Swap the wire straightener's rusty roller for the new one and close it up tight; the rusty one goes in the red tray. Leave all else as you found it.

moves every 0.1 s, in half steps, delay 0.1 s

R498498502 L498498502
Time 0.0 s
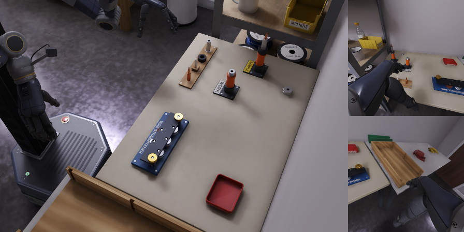C553 R410706402527596504509502400096t515488623i521606624m504606625r487607622l472604602e350656364 L484694484508579439400509498096t515512623i521394624m504394625r487393622l472396602e430724547

hold
Li501500500r500511501l500502501
R498500500 Li502500500m501500500r500542494l502524507
L498500500i502500500m502500500r502563467l506554496
Lr503551448l507561468
Ll505539455
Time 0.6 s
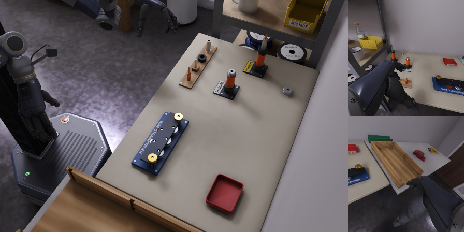C553 R410706402527596504509502400096t515488623i521606624m504606625r487607622l472604602e350656364 L484694484508579439400509498096t515512623i523395624m505394625r488449603l476437606e430724547

Ll501511465
Ll500499484
Lr500499495l500499494
Ll501500497
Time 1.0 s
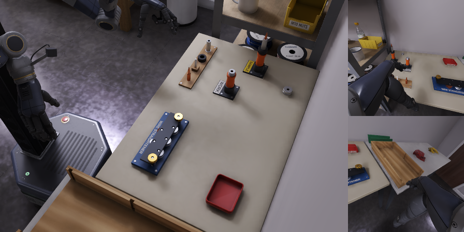C553 R410706402527596504509502400096t515488623i521606624m504606625r487607622l472604602e350656364 L484694484508579439400509498096t515512623i523394624m506394625r490460570l478461562e430724547

Ri501500500r500489501l500498501
Ri502500500m501500500r500458494l502476507 Lr500500499
Ri502500500m502500500r502437467l506446496
Rm502500500r503449447l507439468
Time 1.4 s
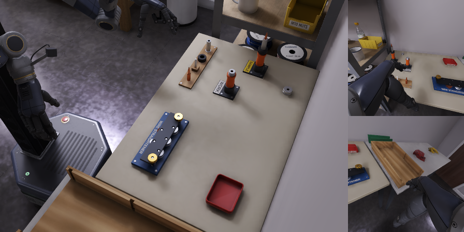C553 R410706402527596504509502400096t515488623i522605624m504606625r487577620l473589608e350656364 L484694484508579439400509498096t515512623i523394624m506394625r490460566l479461560e430724547

Rr502476457l505461455
Rl501488464
Rl500500486
Rr500500498l501500496
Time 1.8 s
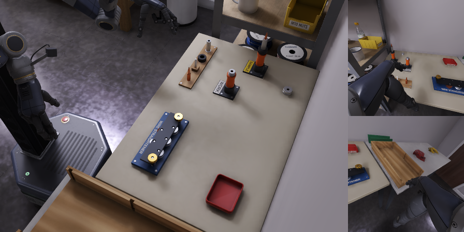C553 R410706402527596504509502400096t515488623i523606624m506606625r490539571l478538564e350656364 L484694484508579439400509498096t515512623i523394624m506394625r490460566l479461560e430724547

R498494502r501500498l501500498 L498494502
R498482502r501500498e502484500 L498482502e500484500
R498466502r500500498e502466500 L498466500e498468500
R498454500l500501499e500456500 L498454500e500456500
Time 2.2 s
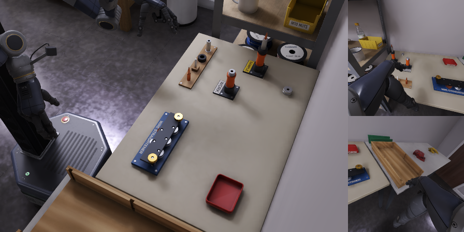C553 R410703402527596504509502400096t515488623i523606624m506606625r491539569l479538561e350652364 L484691484508579439400509498096t515512623i523394624m506394625r490460566l479461560e430720547

R498446500e500454500 L496446503e508450499
R498448500r500501499e500456500 L498448502e508452499
R498458502l500500499e500460500 L498458500e502458500
R498462502r500501499e502462500 L498462500e500462500
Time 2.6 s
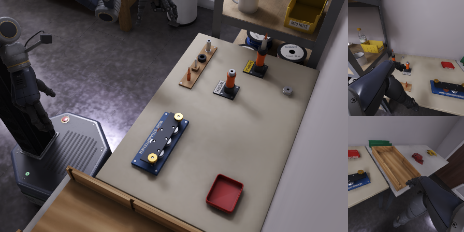C553 R410692402527596504509502400096t515488623i523606624m506606625r490539567l479539560e350643364 L484680484508579439400509498096t515512623i523394624m506394625r490460566l479461560e431710547

R498462502r500501499e502462500 L498460502e500462500
R498460500e500462500 L498460502e498462498
R498462500e500462500 L498464500e494464499
R496472503e502464500 L498472500e488470502
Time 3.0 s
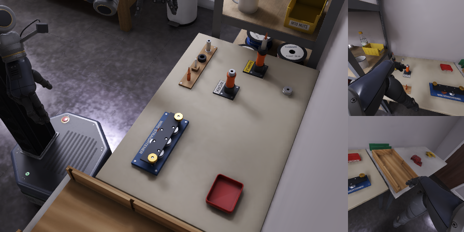C553 R410685402527596504509502400096t515488623i523606624m506606625r490540566l479539560e350636364 L484673484508579439400509498096t515512623i523394624m506394625r490460566l479461560e431703546

hold
R498498502
hold
R500496500
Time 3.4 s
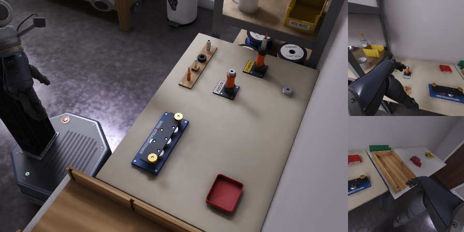C553 R410682402527596504509502400096t515488623i523606624m506606625r490540566l479539560e350632364 L484669484508579439400509498096t515512623i523394624m506394625r490460566l479461560e429699547

hold
hold
Re506520497
Re511542496
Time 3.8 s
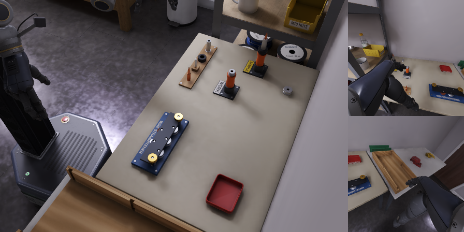C553 R410681402527596504509502400096t515488623i523606624m506606625r490540566l479539560e350633364 L484669484508579439400509498096t515512623i523394624m506394625r490460566l479461560e430699547

Re513550496
hold
hold
hold
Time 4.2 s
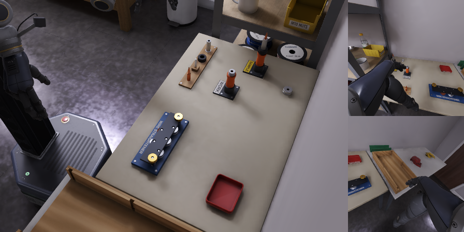C553 R410681402527596505509502400096t515488623i523606624m506606625r490540566l479539560e352640363 L484669484508579439400509498096t515512623i523394624m506394625r490460566l479461560e429699547

hold
B502500499
B508499496
B518498491
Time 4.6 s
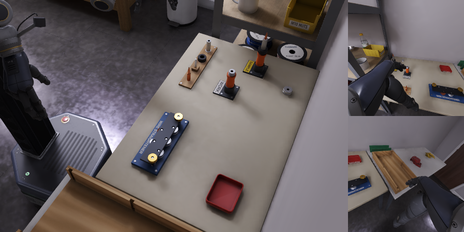C553 R410681402527596504509502400096t515488623i523606624m506606625r490540566l479539560e352639363 L484669484508579439400509498096t515512623i523394624m506394625r490460566l479461560e431699546

B528497485
B536497481
B543496477
B548495475
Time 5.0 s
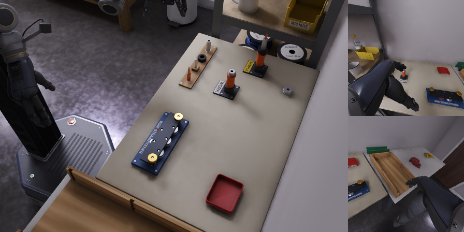C553 R417681393527596503504502400096t515488623i523606624m506606625r490540566l479539560e359639356 L495669471505579439400509503096t515512623i523394624m506394625r490460566l479461560e447699534

B551494473
B552494472
B552494472
B550495474
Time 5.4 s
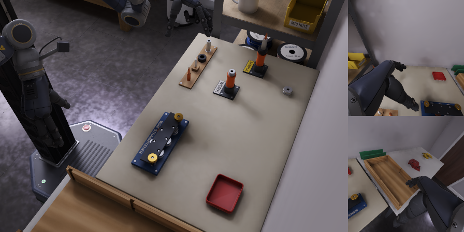C553 R429681376527596501496502400096t515488623i523606624m506606625r490540566l479539560e367639344 L513669447500579439401509511096t515512623i523394624m506394625r490460566l479461560e470699514

B545496476
B539496479
B531497483
B522498488
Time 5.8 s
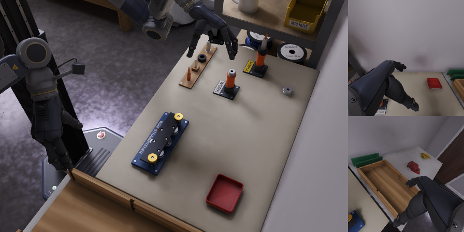C553 R438681361527596499489502401096t515488623i523606624m506606625r490540566l479539560e373639335 L527669426496579439402508518096t515512623i523394624m506394625r490460566l479461560e487699498

B513499494
hold
hold
hold
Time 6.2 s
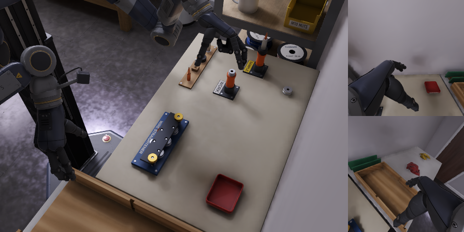C553 R439681358527596498487502401096t515488623i523606624m506606625r490540566l479539560e374639333 L529669421495579439402509520096t515512623i523394624m506394625r490460566l479461560e490699495

hold
hold
E500501
E501514
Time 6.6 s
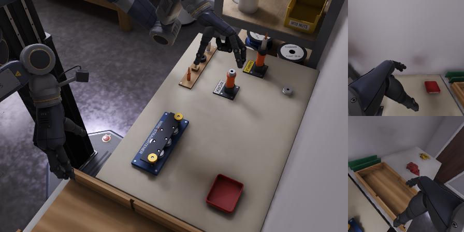C553 R439681358527596498487502401096t515488623i523606624m506606625r490540566l479539560e374639333 L529669422495579439402509519096t515512623i523394624m506394625r490460566l479461560e490699495

E502541
E503571
E504588
E504584
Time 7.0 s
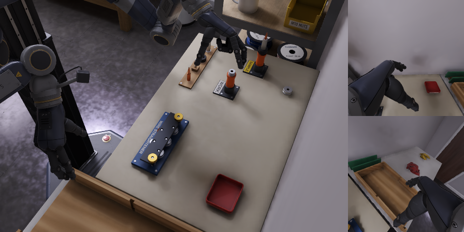C553 R439681358527596498487502401096t515488623i523606624m506606625r490540566l479539560e374639333 L529669422495579439402509520096t515512623i523394624m506394625r490460566l479461560e490699495

E503559
hold
hold
hold
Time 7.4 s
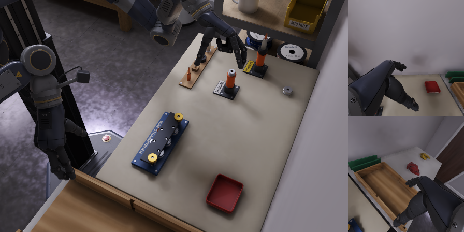C553 R440681358527596498487502401096t515488623i523606624m506606625r490540566l479539560e374639333 L529669422495579439402509519096t515512623i523394624m506394625r490460566l479461560e490699495

hold
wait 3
R501498504500498500500
R511496506499494498500e510510498
R526494511500488496500e518520497
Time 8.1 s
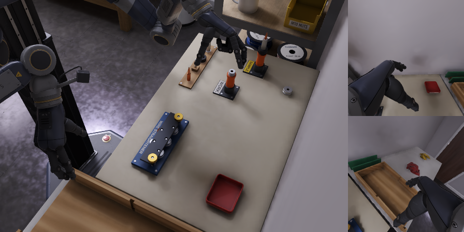C553 R440681358527596499488502401096t515488623i523606624m506606625r490540566l479539560e375640333 L529669422495579439402509519096t515512623i523394624m506394625r490460566l479461560e490699495

R541490518502480493500e529534497
R556486523500474489500e538552498
R567484529499470487500e550560502
R571482534499466486500e552568507
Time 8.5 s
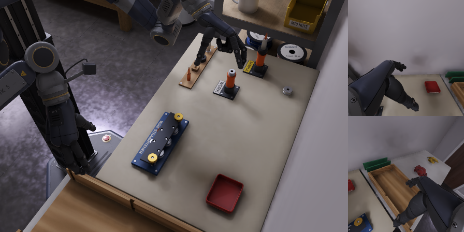C553 R451679362533594504505503400096t515488623i523606624m506606625r490540566l479539560e384650333 L529669422495579439402509519096t515512623i523394624m506394625r490460566l479461560e490699495

R575482537499464486500e560580517
R575482539497464486500e566586526
R573486538495466487500e567590538
R568492536494468490500e563594551
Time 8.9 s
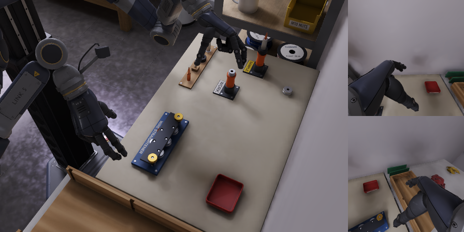C553 R468675370539591513531499405096t515488623i523606624m506606625r490540566l479539560e398668338 L529669422495579439402509519096t515512623i523394624m506394625r490460566l479461560e490699495

R563504534493470494500e559596563
R555518530491474499500e552594572
R543532526489478504500e540588579
R533544524488480509500e526582584
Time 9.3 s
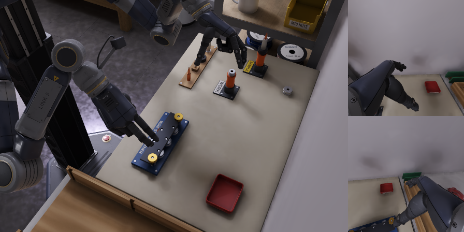C553 R481677377538591516551494414096t515488623i523606624m506606625r490540566l479539560e409688353 L530669422495579439402509519096t515512623i523394624m506394625r490460566l479461560e490699495

R524556523486480514500e516576584
R512566521486482518500e505568584
R503572518485484521500e496558579
R494572517485486523500e489548571
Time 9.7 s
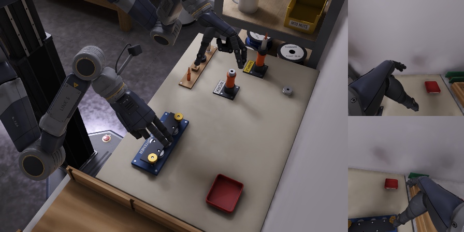C553 R485691382524596512564494423096t515488623i523606624m506606625r490540566l479539560e411703372 L530669422495579439402509519096t515512623i523394624m506394625r490460566l479461560e490699495

R487566516485486523500e485538562
R484558513487486522500e483530550
R484550508490490519500e483522539
R485538506491492514500e488516529
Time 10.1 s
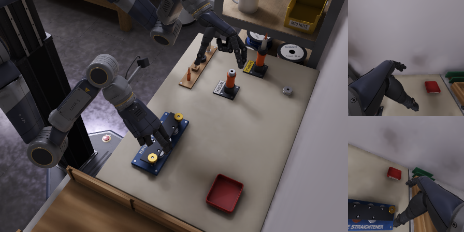C553 R482706384506600504572498431096t515488623i523606624m506606625r490540566l479539560e407710383 L530669422495579439402509519096t515512623i523394624m506394625r490460566l479461560e490699495

R489522504495494509500e492510518
R494508502497498503500
hold
R498500501
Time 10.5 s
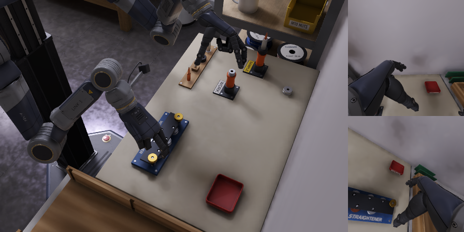C553 R481710385500600500574500433096t515488623i523606624m506606625r490540566l479539560e406711386 L530669422495579439402509519096t515512623i523394624m506394625r490460566l479461560e490699495

hold
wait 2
R496498501
R494498502
hold
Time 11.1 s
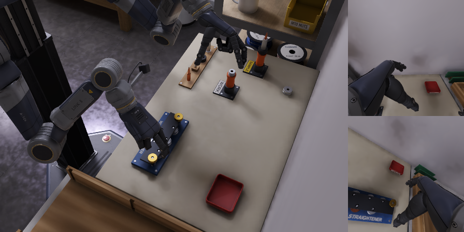C553 R480710385500600500574500433096t515488623i523606624m506606625r490540566l479539560e406712386 L530669422495579439402509519096t515512623i523394624m506394625r490460566l479461560e490699495

hold
R497498499t500501500i500498501m500499500 Lt500499500i501502501m500501500
R497500499t500509501i500488501m500491500 L492504501504502494500t500491501i500512501m500509500
R498502501t500512501i500486501m500488500 L487510501508504488500t500488501i500514501m500512500
R498506501t500514501i501488500m500488500 L483516500515506483500t500486501i500512500m500512500
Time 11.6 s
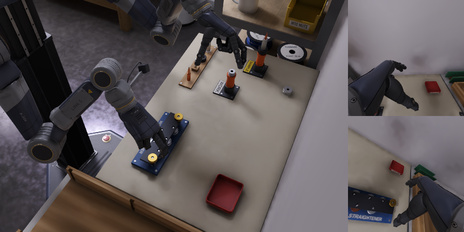C553 R480710385500600500574500433091t515493624i523597626m506601625r490540566l479539560e406712386 L529670422496580440403511521091t515507624i523403626m506399625r490460566l479461560e489700495

R498506501t500510500i501490499m500488500 L480520499520508479500t500489500i500510499m500512500
R497508499t500508500i500489500m500488500 L478520498524508478500t500488500i500511500m500512500
R497510499t500509500i500488500m500488500 L478520498525508477500t500487500i500512500m500512500
R498512501t500512500i500494500m500488500 L478522498527510476500t500488500i500505500m500512500
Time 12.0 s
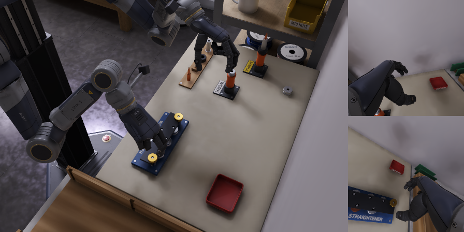C553 R480712385500600500574500433063t515506624i524583625m506585625r490540566l479539560e404713387 L525675422507588454407522529061t515491624i523417625m506415625r490460566l479461560e488701496

R498514501t500511500i500495500m500495500 L478524498527510476500t500496500i500505500m500505500
R496514501t500503500i500497500m500495500 L476526499526512479500t500498500i500503500m500504500
R496514501t500503500 L474530499524514480500t500498500i500502500l500500499
R498512501t500507499i500496500m500494499r500500499l500500499 L468538502521520483500t501483497i500508499m500509498r500500498l500500498e476516522
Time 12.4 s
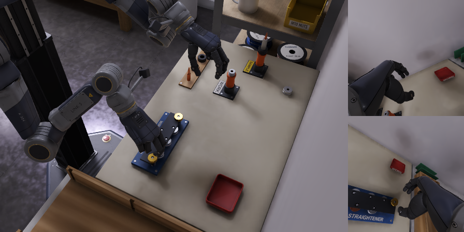C553 R480715385500600500574500433045t515516624i524576625m506577625r490540566l479539560e402714388 L521681423519594471414530542046t515484624i523424625m506423625r490460566l479461560e486703497

R498510501t500502500i500499500m500499500r500500499l500501500 L464548501516526487500t500497500i500502500m500502500r500500499l500500499e463526532
R498508501m500501500r499500500 L461554505512532491500t500502500i500499500m501499500l500500501e443536535
R498508501r500500501l500500501 L459558505510534494500r500500501l500500501
R498506501i500501500 L458558503509534494500i500498500m500498500
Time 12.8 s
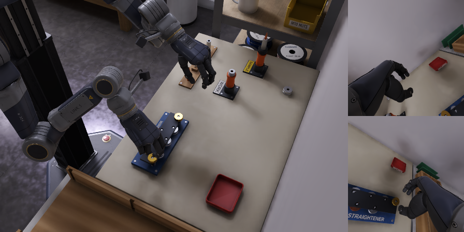C553 R480718385500600500574500433041t515519624i524575625m506575625r490540566l479539559e400714389 L514692423523595478428532562039t515479624i523425625m506426625r490460565l479461559e474710505

R497504499 L460556503507534497500
R497502499 L464552501511534502500
L468550502516532507500
L475548501520528512500
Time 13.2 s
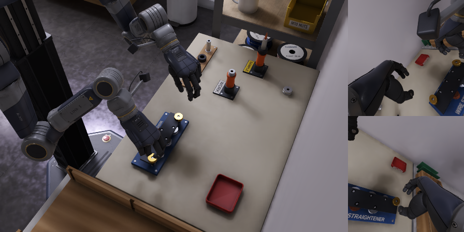C553 R480718385500600500574500433042t515518624i524575625m506575625r490540567l478539560e400715389 L506704424518596480447526581042t515481624i523424625m506425625r490460566l479461560e461715508

L478544500522524513500
L483540500523522515500
L487538499521522515500
L491530499513518512500e532484505
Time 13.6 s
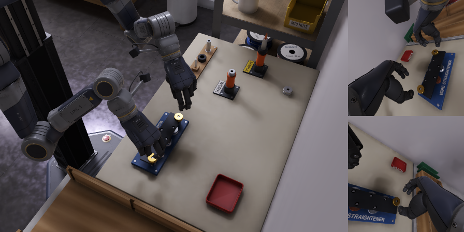C553 R480719385500600500574500433042t515518624i524575625m506575625r490540567l478539560e400715389 L502713424507599492460510591042t515481624i523424625m506425625r490460566l479461560e467713508

L494522500507514508500
L497512503
hold
L498498501500500500500
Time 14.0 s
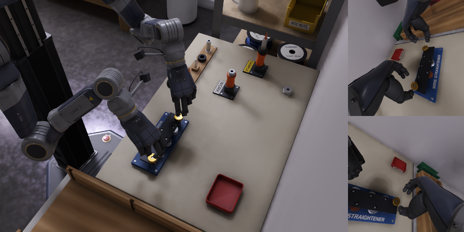C553 R480719385500600500574500433042t515518624i524575625m506575625r490540567l478539560e400715389 L500719424500600499469501595042t515481624i523424625m506425625r490460566l479461560e470711509

hold
R498500501 L497502499
R500510500 L499516498502500499500
R500522500 L502530499
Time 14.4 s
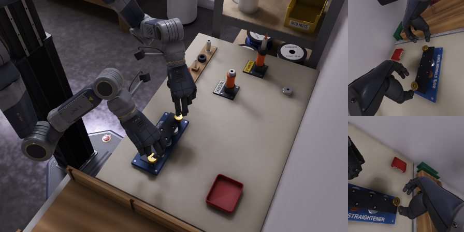C553 R480719385500600500574500433042t515518624i524575625m506575625r490540567l478539560e399715390 L500719424500600499469500595042t515481624i523424625m506425625r490460566l479461560e470711509

R500536500502500499500 L502538499
R501544502 L499544498
R501540502 L497540499
R498534501 L498530501
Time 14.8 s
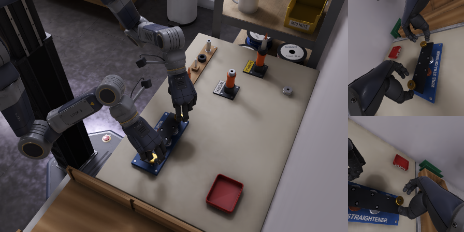C553 R481727385500600501574501433042t515518624i524575625m506575625r490540567l478539560e394717393 L501728424500600500469500595042t515481624i523424625m506425625r490460566l479461560e462714509

R497528499 L499516503
R498522501
R498512501
hold
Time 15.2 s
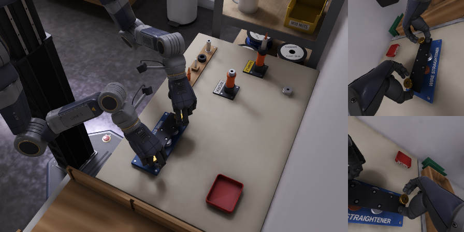C553 R481733385500600501574500433042t515518624i524575625m506575625r490540567l478539560e392717395 L501731424500600500469500595042t515481624i523424625m506425625r490460566l479461560e460715509

hold
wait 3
L496498501
hold
L497498499
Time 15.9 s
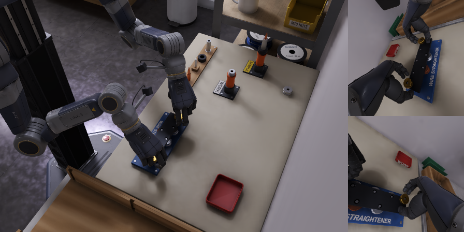C553 R481733385500600501574501433042t515518624i524575625m506575625r490540567l478539560e392717395 L501731424500600500469500595042t515481624i523424625m506425625r490460566l479461560e460715509

hold
Rt500505500i500496500m500496500 Lt500496500i500504500m500504500
R498496501i500495500m500495500 L500500500t500495500
R499492498i500495500m500495500 L500502500i500504500m500504500
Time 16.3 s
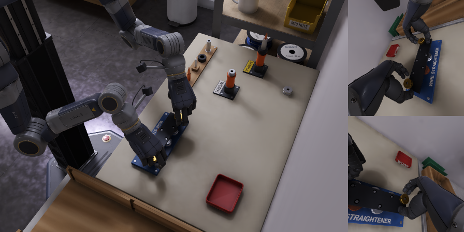C553 R481733385500600501574501433039t515519624i524573625m506573625r490540567l478539560e392717395 L501731424500600500469500595038t515480624i523426625m506427625r490460566l479461560e460715508

Rt500505500i500495500m500495500 Lt500496500i500504500m500504500
Rt500504500i500495500m500495500 Lt500497500i500504500m500504500
Rt500504500i500495500m500495500 Lt500497500i500504500m500504500
Rt500500499i500495500m500495500 Lt500497500i500504500m500504500
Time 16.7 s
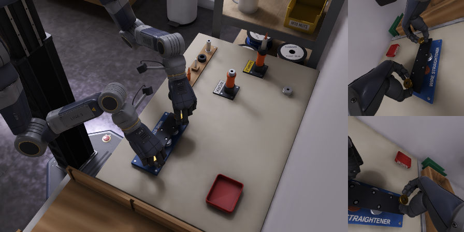C553 R481732385500600501574500433026t515525625i524566625m506566625r490540567l478539560e392717394 L501731424500600500469500595028t515475624i523432625m506432625r490460566l479461560e460715509

R498498501t500499500i500495500m500495500 Lt500496500i500504500m500504500
Ri500497500m501500500 Lt500499500i500504500m500505500
Rt501513497i499495498m500495497r500500498l501500499 Lt500501500i500505500m500499500
R498498501500498500500t502526492i498489496m500489495r500500497l501500497 L498500501500498500500t500494499i500502500m500502499
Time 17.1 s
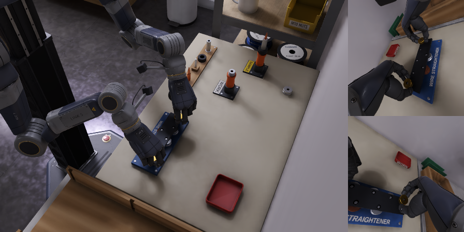C553 R481732384500600501574500433025t515524624i524563626m506564626r490540567l478539560e392717394 L501731424500600500469500595024t515474625i524435625m506435626r490460566l479461560e460715508

R498498501500486500500t503534487i497484494m499485493 L498500501500484500500t501480494i499507497m500508496r500500498l500499498
R498498501500468500500r500500497l501500497 L498498501500468500500t502474491i498510496m500512495r500500497l501500497
R498498501499448498500i498484494m499485494r500500497l501500497 L498498501500450500500t503476492m500511496l501500497
R498498501499434498500r500500497 L497498499499434498500i498510497r500500497l501499497
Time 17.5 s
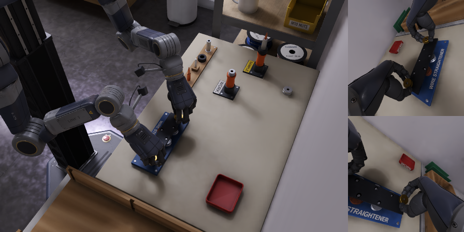C553 R481732385500600501588500452020t515527624i524563625m506563625r490540562l479539556e389718395 L501732424500600500448500586021t514472624i524436625m506435625r490460563l479461557e455717506

R497498499500424500500r500500497l500500498 L497498499499424498500r500500497l501500498
R499498498498418501500m500485493r500500497l500500498 L498498501500418500500t505475491i498511496m499512495r500500497l500500498e519498482
R500498500497418499500 L498500501500416500500t505472490i498513496m499514494r500500497l500500498
R498498501499424498500r500501497l500501498 L498498501502422499500t505470488i498515495m499516493l500500498
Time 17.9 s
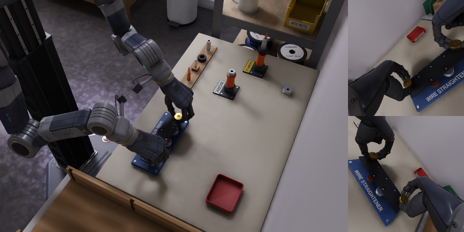C553 R481732385500600500600500509020t515527624i525562625m507563625r491540559l479539553e389717392 L501732424500600500409500541020t515471624i523436625m506435625r491460560l479460554e456717501

R497498499502452499500e511488463 L498498501500452500500t505469487i498516494m500516493r500499497l500499498
R497498499500482500500 Li498517494l500499498
Ri496484494r499501499l500501499 L498498501500498500500
Lr499499499l500499499
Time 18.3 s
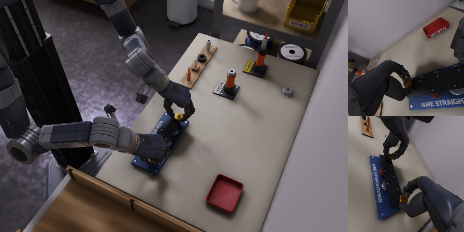C553 R481732385500600500595500531020t516528624i525563625m507563625r490541557l479540552e390716388 L501732424500600500402500521020t515471624i525437625m507435625r491459557l479459552e460716498

hold
R500498500t501525492i498487496m499488495r500501499l500501500 Lt503476491i497512496m499512495
R503498501t500509498i499496499m500496499r501500500l501500500 L502500499t501492498i499504499m500504499r501500500
R506500504t500499500i500501500m500501500l500499500 L506500500t500501500i500499500m500499500l500501500
